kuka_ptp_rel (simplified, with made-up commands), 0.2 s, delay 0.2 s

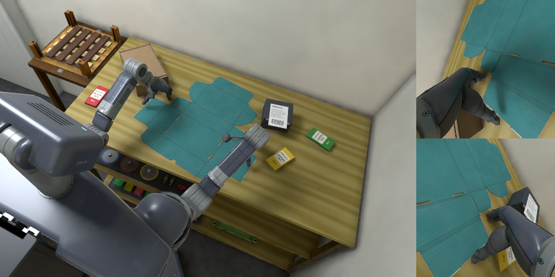R joints 3 39 18 81 1 -95 -43, 558 -304 26, -15 -19 -97, 92 34 -21, 96, tips 15 -12 123, 21 106 124, 4 107 125, -13 107 122, -28 104 102. L joints 2 47 -8 65 14 -86 -32, 620 156 25, -9 21 -97, -79 57 20, 96, tips 15 12 123, 21 -106 124, 4 -107 125, -13 -107 122, -28 -104 102. Torso joints 544. Base. Camera -66 -346 1053, 50 18 -85, 43 -90 7

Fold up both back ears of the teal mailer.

R: PTP_REL {A1 -0.67, A2 -1.08, A3 -0.08, A4 1.43, A5 0.07, A6 -0.28, A7 0.62}
L: PTP_REL {A1 -0.27, A2 -1.06, A3 -0.16, A4 1.78, A5 -0.21, A6 -0.65, A7 0.62}
